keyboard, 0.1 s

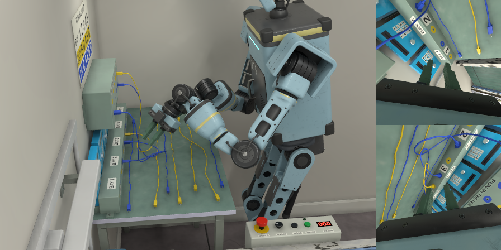R -99 826 1676, -80 60 -6, -39 -59 -71, 26. L -157 781 1420, -63 75 -22, 66 36 -67, 26. Base. Camera 982, -1 46 89, 100 2 0

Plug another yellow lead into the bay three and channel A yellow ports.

R> r1 w30 k1 e4 l2 L> d3 f13 s9 q5 l2
